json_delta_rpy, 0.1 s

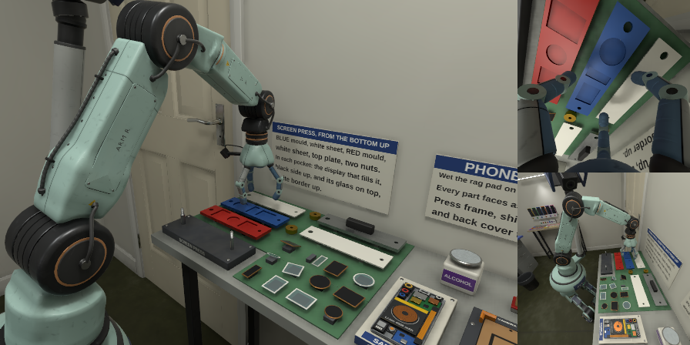R 374 307 55, 0 0 -100, 84 55 0, 90, tips 0 -53 147, 46 26 147, -46 26 147. Base. Camera 147 -530 422, 25 91 -33, 96 -27 0

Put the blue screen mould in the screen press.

{"arm": {"position": {"x": 0.1, "y": 0.1, "z": -7.2}, "grip": 0.64}}
